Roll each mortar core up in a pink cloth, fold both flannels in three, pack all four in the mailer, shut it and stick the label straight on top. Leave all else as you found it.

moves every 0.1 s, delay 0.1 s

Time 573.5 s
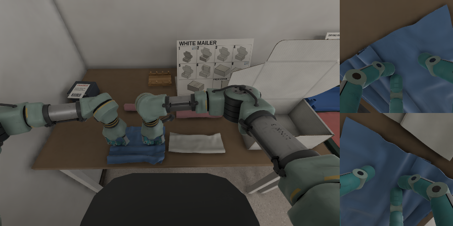C550 R480648335500600502500502400027t500459647i510506646m490505647e549576324 L443648333500600502500498600027t500541646i510494647m490494647e384572299 E500550

R501504498 L501504498
R501503498 L501503498
R501502499 L501503499
R501502499
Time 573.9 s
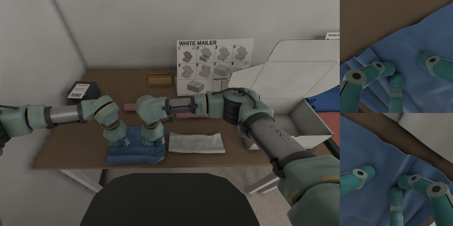C550 R480650334500600501500501400026t500459647i510506646m490505646e548577323 L443650333500600502500498600027t500541646i510494647m490494647e384573299 E500550

hold
hold
Lt500490500
Lt500494503
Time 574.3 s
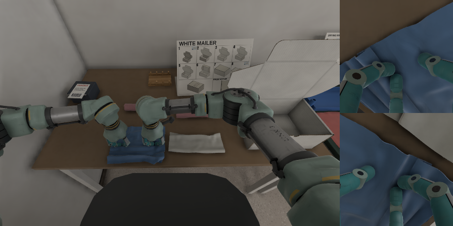C549 R482650335500600502500502400026t500459647i510505646m491505646e550577323 L445650334500600502500498600026t500541646i510495646m491495646e386573300 E500550

Lt500492503
Lt500491501
Lt500488500
Lt500487499
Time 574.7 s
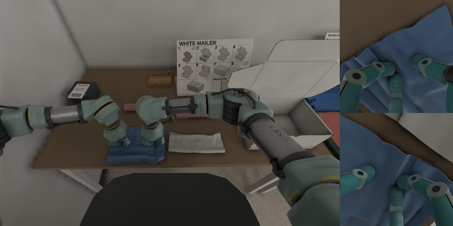C550 R480650335500600502500502400026t500459647i510505646m491505646e548578323 L443650334500600503500497600020t500532649i510494647m490494647e384574299 E500550

Lt500486498
Lt500486497
L500502498t500486496
Lt500487496
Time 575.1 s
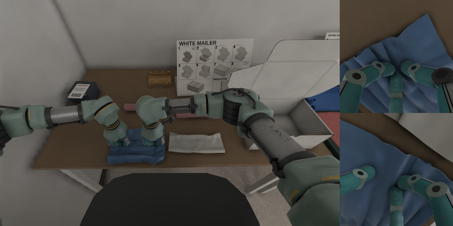C550 R480650335500600501500501400026t500459647i510505646m491505646e548577323 L443650334500600502500498600008t500514647i510494646m490495646e384574299 E500550

hold
hold
hold
Rt500510500
Rt500506504
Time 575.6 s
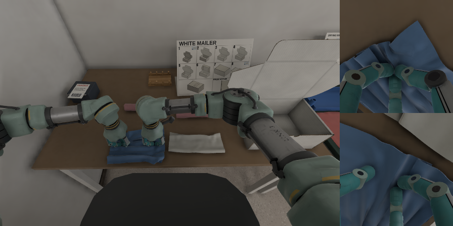C550 R480650335500600501500501400026t500459647i510505646m491505646e548578323 L443650334500600502500498600004t500506645i509493647m491493647e384574299 E500550

Rt500508503
Rt500510501
Rt500514498
Rt500515498
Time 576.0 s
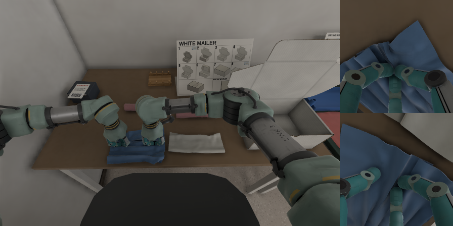C550 R484655334500600503500503400020t500468650i510505646m490506647e552582322 L447655333500600502500498600004t500506645i509492647m491493647e387578299 E500550

Rt500514498
Rt500513497
Rt500514496
Rt500513496
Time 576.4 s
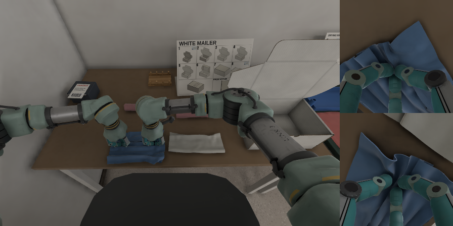C550 R480650335500600502500502400008t500486647i510505646m491505646e548577323 L443650334500600502500498600004t500506645i509492647m491493647e384574299 E500550

hold
hold
R501502498500500500500
hold
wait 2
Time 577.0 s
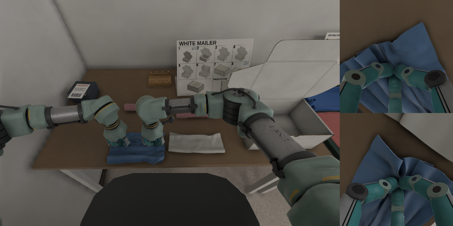C550 R480650335500600502500502400004t500493646i509507646m491507646e548577323 L443650334500600502500498600004t500506645i509492647m491493647e384574299 E500550

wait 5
R502501497 L500501498
R502500497 L500500498
R502497496e501504499 L500497498
R501495496e501503499 L501495498
R501493497e501499500 L501492498
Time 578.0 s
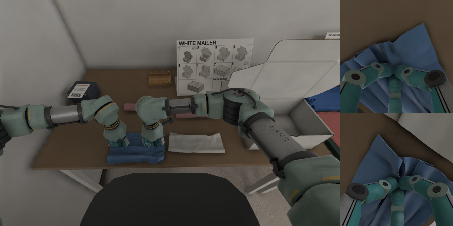C550 R480650334500600502500502400004t500493646i510507646m491507646e549578323 L443650333500600502500498600004t500506645i509492647m491492647e384573299 E500550

R501491497 L501490499
R502489498 L501489499
R501487499 L501488499
R501483500 L501483499
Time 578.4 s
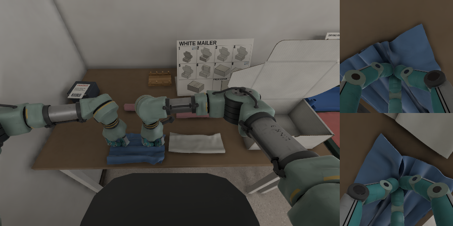C550 R480648333500600502500502400004t500495645i510507647m490508647e549576323 L443648333500600502500498600004t500505645i510492647m490492647e383572299 E500550

R501478500499500500500 L501477500
R501474500 L501473500499500500500
R501472500 L501472500
R501472500499500500500 L501473500
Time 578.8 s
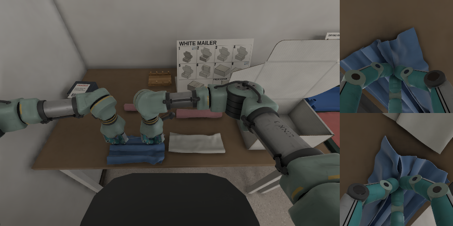C550 R480641334500600501500501400004t500495645i510507647m490508647e549571325 L443641333500600502500498600004t500505645i510492647m490492647e383568299 E500550

R501472501 L500472501499500500500
R501470502 L500471501
R501468502 L501468503
R501465504 L501465504
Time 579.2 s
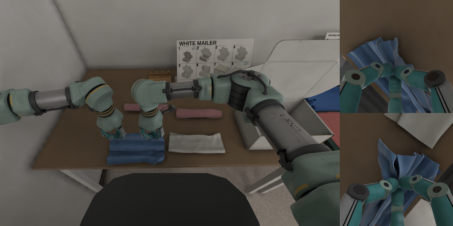C550 R480632334500600500500500400004t500495645i510507647m490508647e550564326 L443632334500600501500499600004t500505645i510492647m490492647e382563300 E500550

R501463506 L501462507
R501461509 L501461509
R501461511 L501461511
R501462512 L501462512
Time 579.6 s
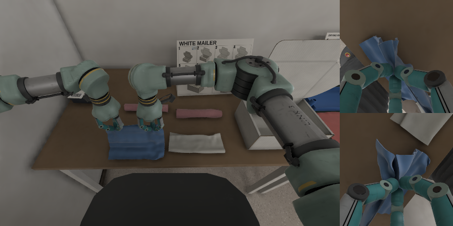C550 R480619336500600500500500400004t500495645i510507647m490508647e550554327 L443619336500600500500500600004t500505645i510492647m490492647e382556301 E500550

R501462513 L501462513
R501462514 L501462514
R501463514 L501463514
R501469512 L501468512
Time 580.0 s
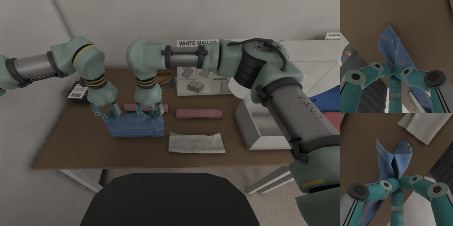C550 R480606341500600500500500400004t500495645i510507647m490508647e549545327 L443606341500600500500500600004t500505645i510492647m490492647e384548303 E500550

R501476509 L501476509
R501485505 L501485505
hold
hold
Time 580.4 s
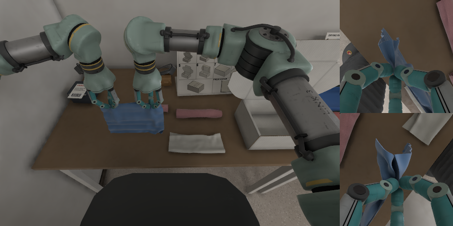C550 R480597345500600500500500400004t500495645i510507647m490508647e548539327 L443597345500600500500500600004t500505645i510492647m490492647e386542304 E500550

hold
hold
hold
hold
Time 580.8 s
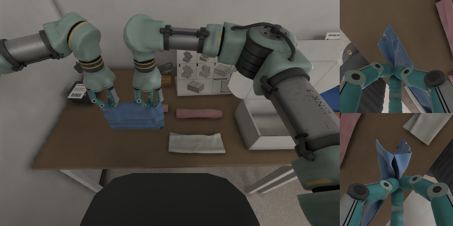C550 R480597346500600500500500400004t500495645i510507647m490508647e548538327 L443597345500600500500500600004t500505645i510492647m490492647e386542304 E500550

hold
hold
hold
hold
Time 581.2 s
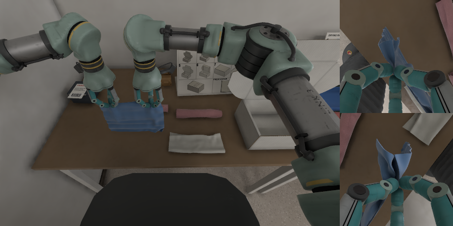C550 R480597346500600500500500400004t500495645i510507647m490508647e548538327 L443597345500600500500500600004t500505645i510492647m490492647e386542304 E500550

R502493498 L501493498
R502487498 L501487498
R501478497 L502478498
R501472497 L502472497
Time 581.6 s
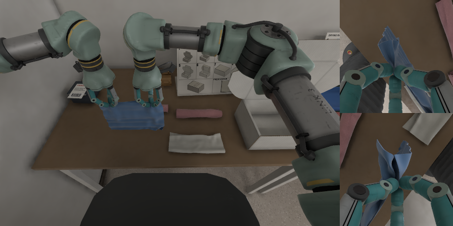C550 R480595345500600500500500400004t500495645i510507647m490508647e548537326 L443595345500600500500500600004t500505645i510492647m490492647e386541304 E500550

R501468497 L501468497
R501467497 L501467497
R501467497 L501467497
R501467497 L501468497
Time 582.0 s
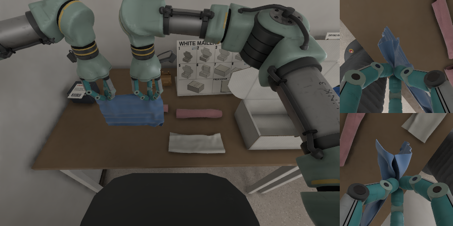C550 R480585345500600500500500400004t500495645i510507647m490507647e548530325 L443585344500600500500500600004t500505645i510492647m490492647e386535304 E500550

R501472497 L501472497
R501478497 L501478497
R502487498 L501487498
hold
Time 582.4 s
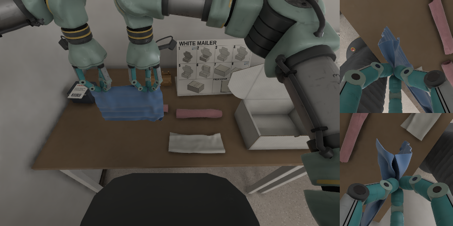C550 R480576344500600500500500400004t500495645i510507647m490507647e547523323 L443576344500600500500500600004t500505645i510492647m490492647e387529303 E500550

hold
hold
L501498499
hold
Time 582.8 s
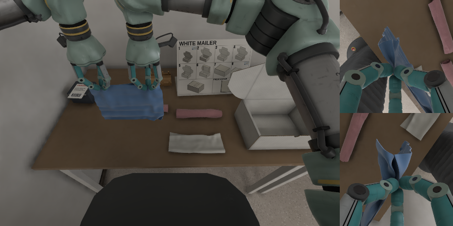C550 R480574344500600500500500400004t500495645i510507647m490508647e547522323 L443574344500600500500500600004t500505645i510492647m490492647e387528303 E500550

B500497500
B500489500
B501478500
B501467500
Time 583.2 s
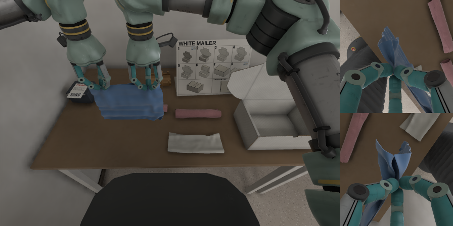C550 R485579343501600500500500400004t500495645i510507647m490508647e553527322 L448579343501600500500500600004t500505645i510492647m490492647e393533302 E500550

B501458499
B501450499
B502443499
B502438500
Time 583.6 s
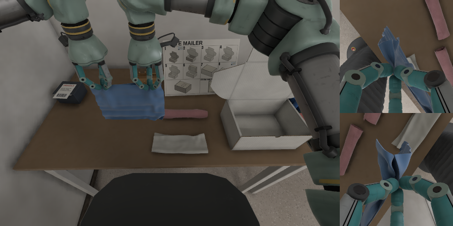C551 R484576338500600500500500400004t500495645i510507647m490508647e549524316 L447576337500600500500500600004t500505645i510492647m490492647e388529297 E500550

B502435500
B502433499
B502432499
B502433499
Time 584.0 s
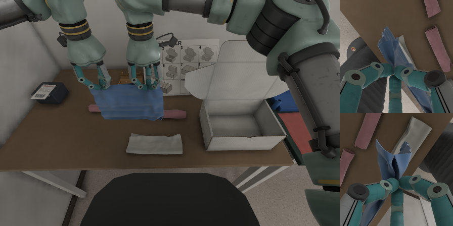C550 R486575345500600500499500400004t500495645i510507647m490508647e549522323 L449575345500600500501500600004t500505645i510492647m490492647e389528305 E500550

B501436499
B501441499
R498498498500500500500 B502448499
B502456500
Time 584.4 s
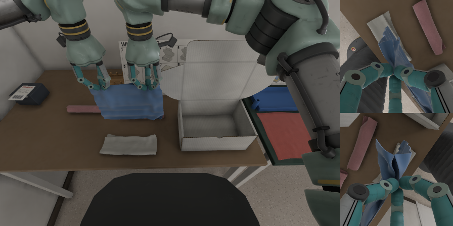C550 R489577340500600500499500400004t500495645i510507647m490508647e552525318 L451577340500600500501500600004t500505645i510492647m490492647e392530299 E500550

B501465500
B500474500
R497499498 B500485499
hold
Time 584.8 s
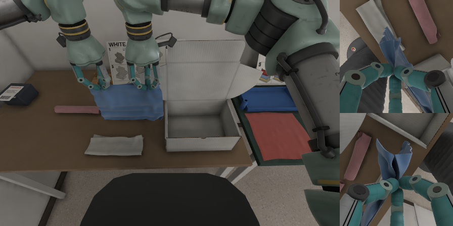C550 R484575343500600500499500400004t500495645i510507647m490508647e548523321 L447575343500600500501500600004t500505645i510492647m490492647e388529302 E500550

hold
hold
hold
hold
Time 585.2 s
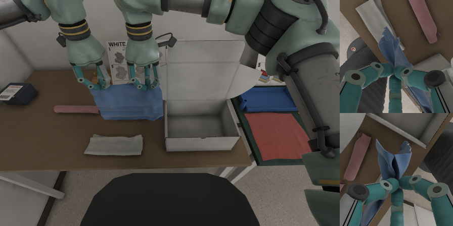C550 R483575343500600500499500400004t500495645i510507647m490508647e550523321 L446575344500600500501500600004t500505645i510492647m490492647e390529303 E500550

hold
hold
hold
hold
